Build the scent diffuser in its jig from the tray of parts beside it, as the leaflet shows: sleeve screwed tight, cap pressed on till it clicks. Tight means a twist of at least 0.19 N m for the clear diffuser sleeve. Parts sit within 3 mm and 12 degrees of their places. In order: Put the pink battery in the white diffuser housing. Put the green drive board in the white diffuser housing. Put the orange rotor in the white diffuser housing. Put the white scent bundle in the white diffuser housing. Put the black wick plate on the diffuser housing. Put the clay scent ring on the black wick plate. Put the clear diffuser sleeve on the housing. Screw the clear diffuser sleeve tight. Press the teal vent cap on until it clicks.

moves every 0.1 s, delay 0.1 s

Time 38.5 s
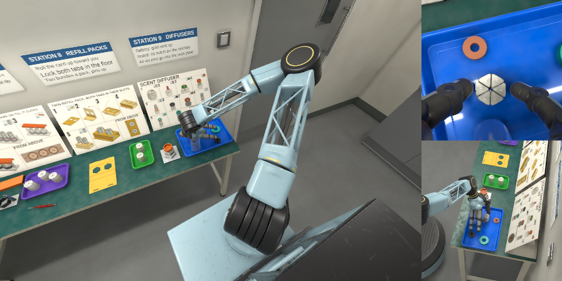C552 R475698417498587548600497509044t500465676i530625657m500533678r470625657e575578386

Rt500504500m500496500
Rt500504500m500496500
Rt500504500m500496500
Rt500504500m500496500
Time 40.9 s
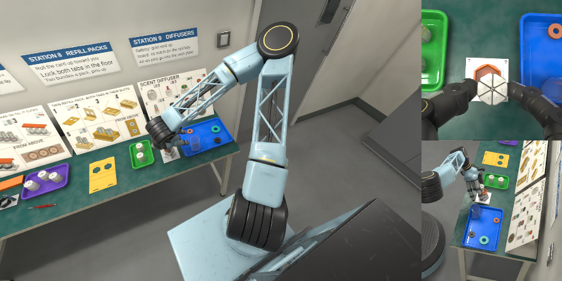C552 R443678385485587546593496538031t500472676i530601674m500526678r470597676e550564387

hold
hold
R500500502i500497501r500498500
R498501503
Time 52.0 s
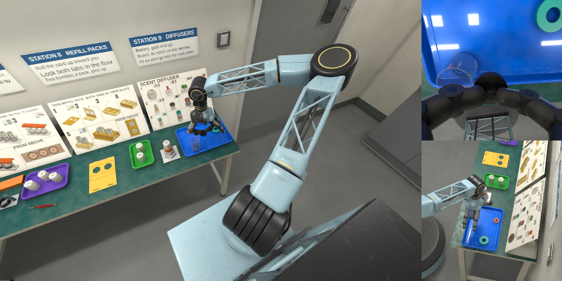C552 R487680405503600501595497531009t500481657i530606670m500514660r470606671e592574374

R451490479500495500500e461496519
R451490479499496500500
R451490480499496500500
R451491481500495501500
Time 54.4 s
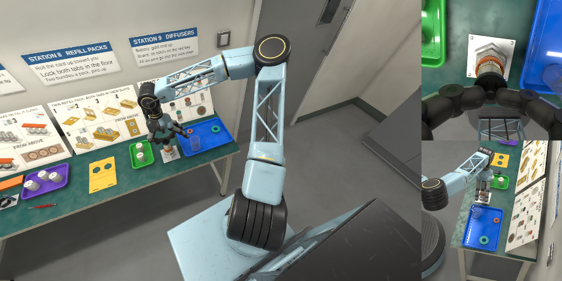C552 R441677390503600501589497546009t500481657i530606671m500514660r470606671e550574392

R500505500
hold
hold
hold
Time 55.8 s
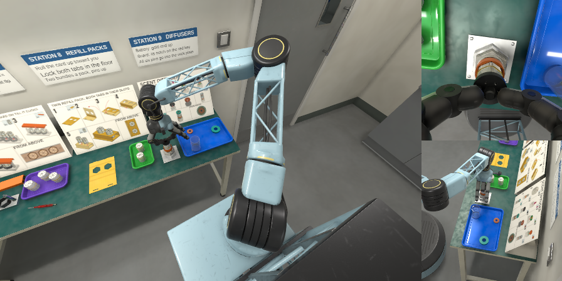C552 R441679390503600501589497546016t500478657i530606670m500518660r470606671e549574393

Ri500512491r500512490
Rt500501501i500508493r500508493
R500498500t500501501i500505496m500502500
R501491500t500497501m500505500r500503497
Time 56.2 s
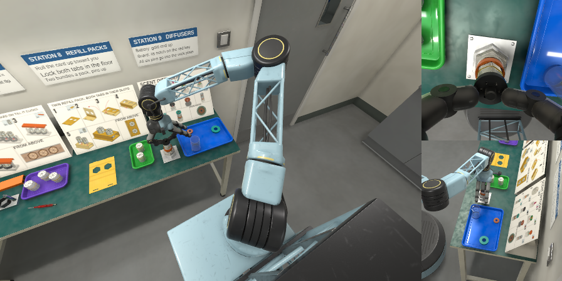C552 R441679390503600501589497546024t500474657i530621660m500521660r470621660e549574393

R502484502500499500500t500493500i500502499m500508500
R505481508t500490501m500510500r500501499
R508484515500498500500t500493500
R514495525500497499500r500501500
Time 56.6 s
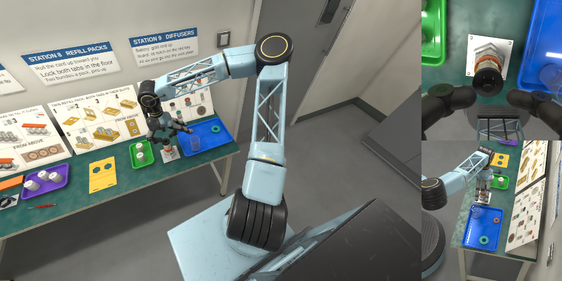C552 R442672392502600502588497547039t500468658i530624657m500530660r470624657e553571391

R520507533500496499500i500501499
R523518538500496500500t500499500
R524524540500496500500e520522505
R524528540500496500500e518524506
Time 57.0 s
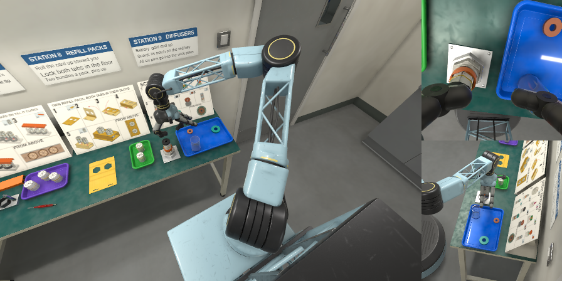C552 R450676405503600501585497552044t500465658i530623658m500533660r470625657e560577391

R524530541501496499500i500502498e517523505
R524530540501496500500
R523531538501496500500
R520531534501496500500
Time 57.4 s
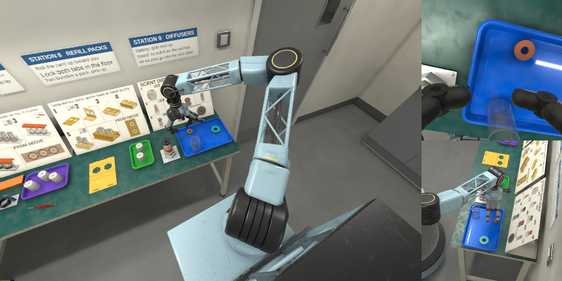C552 R459687420503600501583497556045t500465658i530623659m500533660r470625657e565585393

R517530528502497499500
R511526518502498499500
R505520509501499500500
R501511503
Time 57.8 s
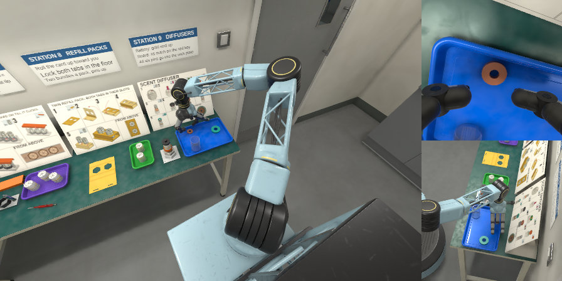C552 R466699431504600502580496560045t500465658i530623659m500533660r470625657e568593395

hold
hold
hold
R500506500
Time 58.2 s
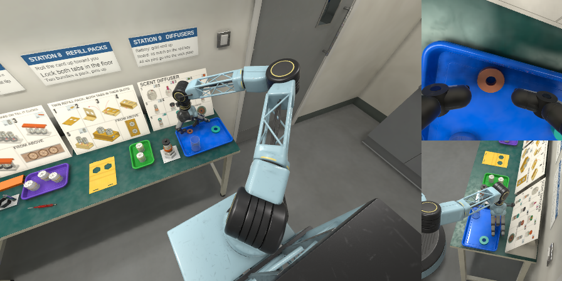C552 R467702432504600502580496560045t500465658i530623659m500533660r470625657e568594395

R500511501e498509503
R500513501e499511503
R500511501
R500509499
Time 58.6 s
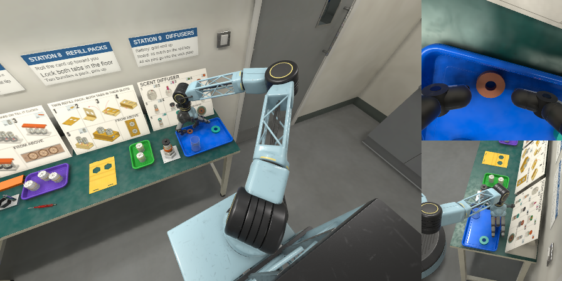C552 R467705433504600502580495560045t500465658i530623659m500533660r470625657e567597396

R499508499i500502498m500498500
R500505500t500503500m500495500
R500502500m500495500
Rt500504500m500495500
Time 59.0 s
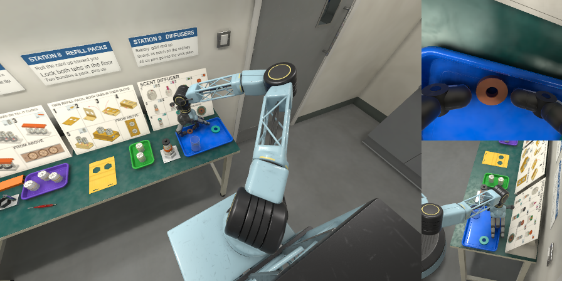C552 R466708432504600502580496560043t500465658i530622659m500531660r470625657e567599396

R500500500t500506500m500495500
Rm500495500
Rt500504500m500495500
Rt500503500m500495500
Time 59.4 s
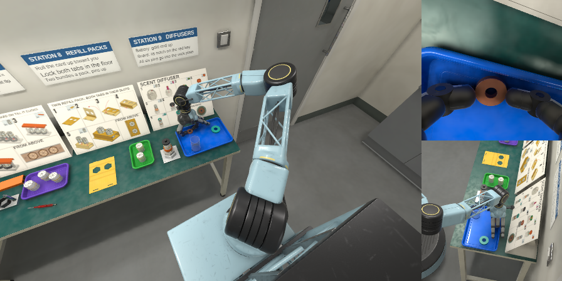C552 R467708433504600503580496560030t500471658i530622660m500524660r470625657e567599397

Rt500500499i500502498m500498499
Rt500501498i500499501m500495497r500496504
Ri500495504r500492507
Rt500504499i500493505m500495498r500491507
R500499500i500493505r500492507
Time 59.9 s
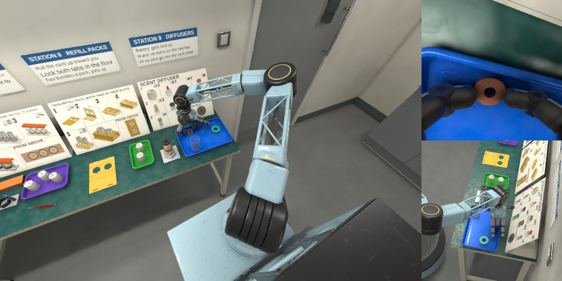C552 R467708433504600503580496560028t500471657i530620661m500522659r470622660e567599396

R500492499i500492505r500494505
R499482498i500492505m500495499r500492505
R496469494i500492505r500495503
R493461488i500492505r500499501e500478494
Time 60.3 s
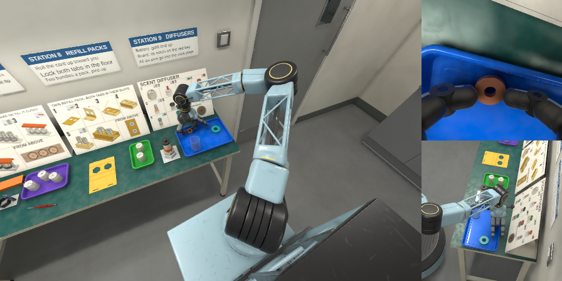C552 R466705432504600503580495560027t500472658i530610668m500523660r470612667e567597396

R488457480i500493504e498475493
R483459471e494475494
R479463464500499500500e488476495
R476468459
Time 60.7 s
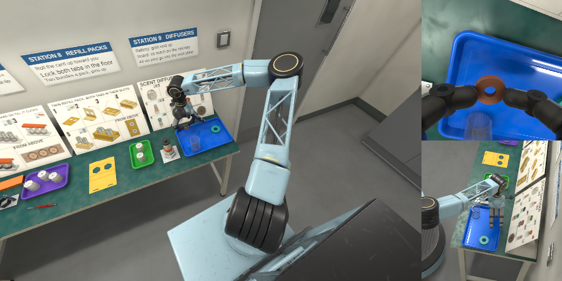C552 R462689425503600503580495560027t500472658i530602673m500522660r470609670e567587393

R475473457499499500500
R475475457499499499500
R475476457
R475478457499499500500e480485498
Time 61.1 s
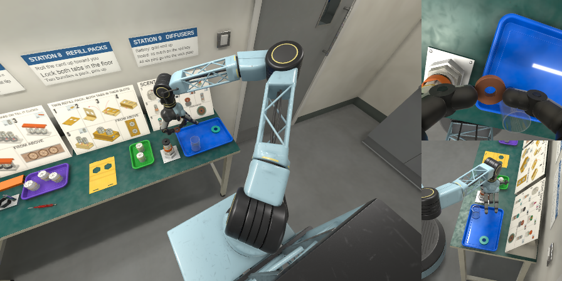C552 R451676405504600504579495561027t500472658i530601673m500522660r470610669e558575391

R478485462e482491500
R483493469499499500500e484495501
R489502480
R494507489
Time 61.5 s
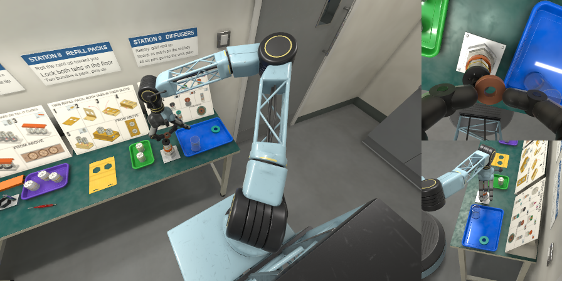C552 R442670391504600503578495562027t500472658i530601673m500522660r470610669e551571391

R498507497
R499503499
hold
hold
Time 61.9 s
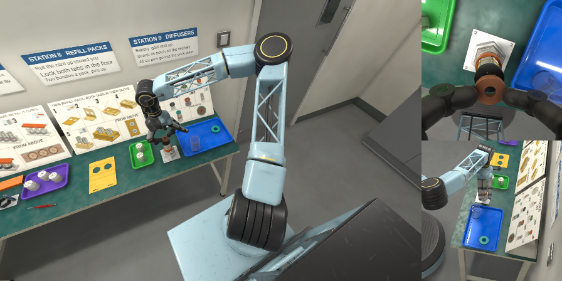C552 R441672389504600503578495562027t500472658i530601673m500522660r470610669e550572392

hold
R500502500
R499504501
R499506501
R499506501
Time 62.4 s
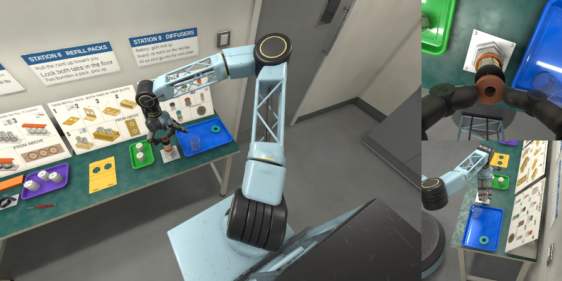C552 R441673389504600503578495562027t500472658i530601673m500522660r470610669e550573392

R500505500
R500505500
R500505500
R500505500
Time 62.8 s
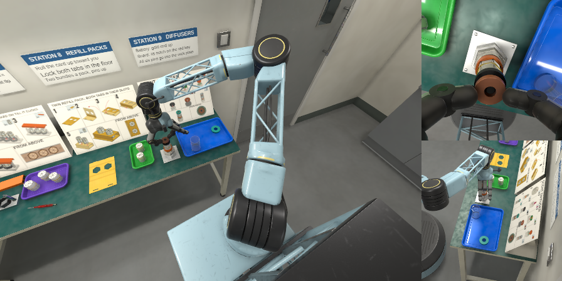C552 R441676390504600503578495562027t500472658i530601673m500522660r470610669e549574393

R500504500
hold
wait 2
R501500500t500502499m500497498r500501499
Rt500501500m500499500r500501500
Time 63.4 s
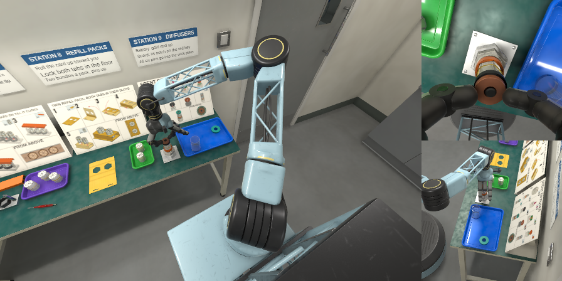C552 R441677390504600503578495562027t500472658i530601673m500522660r470610669e549575393

R500501500t500499500m500501500
Rr500501499
Rt500498500m500502500
Rt500498500m500502500
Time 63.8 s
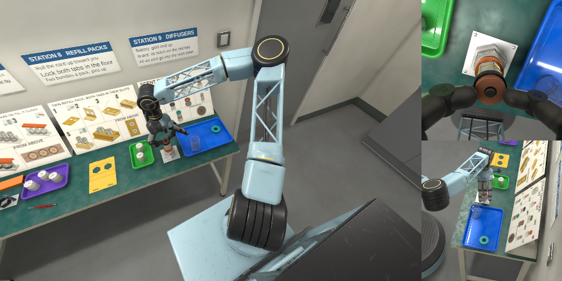C552 R441677390504600503578495562029t500471658i530601673m500524660r470610669e549575393

Rt500496500i500504498m500505500r500502499
Rt500493500i500514492m500508500r500509494
Ri500516490m500508500r500511492
Rt500497500i500514490r500507494
R500498500t500499500i500509493r500505495
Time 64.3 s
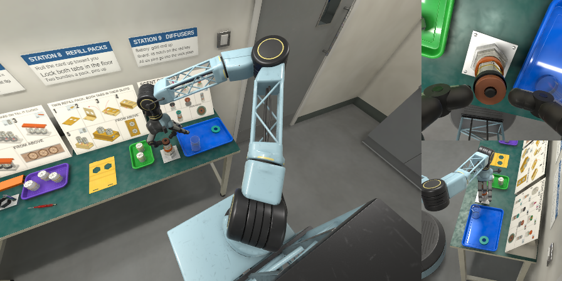C552 R441677390504600503578495562043t500465658i530614666m500531660r470618663e549575393

R500491500i500508493r500505495
R500482500r500505496
R500475500r500504497
R500475500i500505496
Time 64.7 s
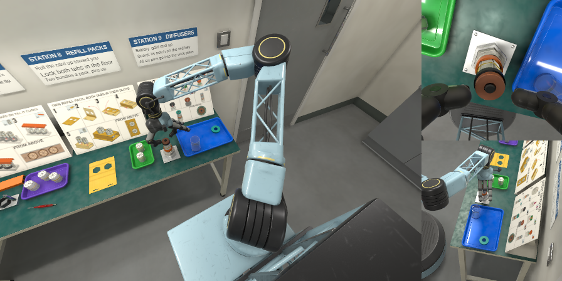C552 R441674390504600503578495562045t500465658i530621660m500533660r470623658e550573392

R500484500i500505496
hold
R500501500i500501499
hold
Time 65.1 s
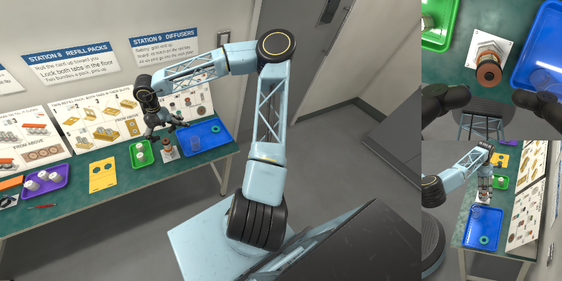C552 R441667390504600503578495562045t500465658i530624658m500533660r470625657e551569390

hold
hold
Rt500498503m500502502
Rt500490512m500515512
Rt500466520m500535519
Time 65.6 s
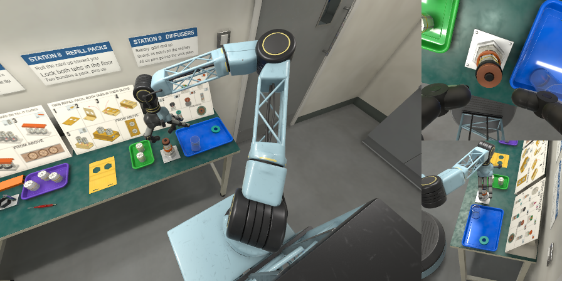C552 R441667390504600503578495562052t500462662i530623658m500537664r470624657e551569390

Rt500455517m500543516
Rt500457507m500536506
Rm500524499
Rt500485497m500513498
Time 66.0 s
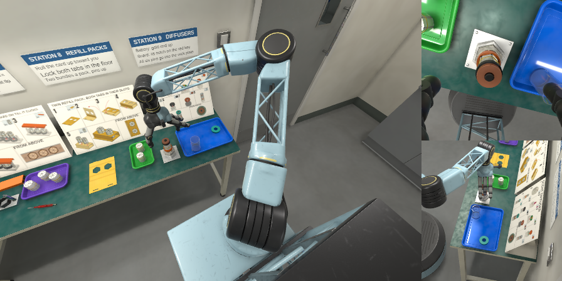C552 R441667390504600503578495562146t500414678i530623658m500584679r470624657e551569390

hold
hold
R501498501t500502499m500495500
R504496501t500507500m500492500e506501500
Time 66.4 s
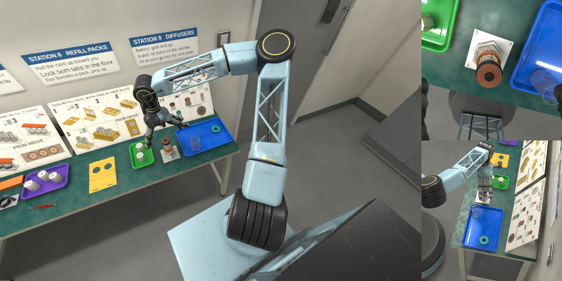C552 R441667390504600503578495562152t500409676i530623658m500589678r470624657e551569390

R509496502t500509500m500490500
R514498504500499500500t500510500m500490500
R518500506t500510500m500490500
R522502506t500508499m500489499
